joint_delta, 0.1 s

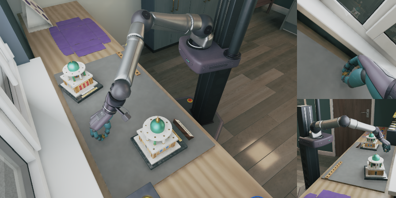R joints -8 75 57 62 -95 48 65, 666 379 54, 0 0 -100, 97 25 0, 6, tips 15 36 124, 24 58 125, 6 56 125, -10 41 60, -21 40 54. Torso joints 657. Base. Camera 603 901 798, -18 -66 -73, -96 27 -1

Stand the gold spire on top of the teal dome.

R565453516548535498460494t500505499i499499500m500497499r500500500l500500500 B500500500
